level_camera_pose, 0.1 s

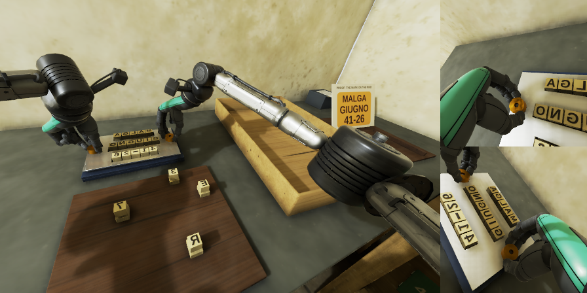R -129 286 445, -9 99 -11, -84 -1 54, 21, tips 14 28 124, 25 63 125, 6 64 125, -10 40 61, -21 40 55. L -308 284 362, 6 99 12, 89 0 -46, 22, tips 16 -28 124, 23 -66 125, 6 -65 125, -10 -40 61, -21 -40 55. Base. Head -13 14. Camera 328, 5 58 82, 100 -9 0
R468572361491599489416499554021t500500500i500500500m500500500r500500500l500500500 L423571341506599512589500454022t500500500i500500500m500500500r500500500l500500500 B500500500 E500500

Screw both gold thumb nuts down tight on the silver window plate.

R468572361487599492444499583006t504527490i497485495m500488495r500500498l500500498 L423571341511599509564500423007t501483495i499510497m500509497r500500498l500499498
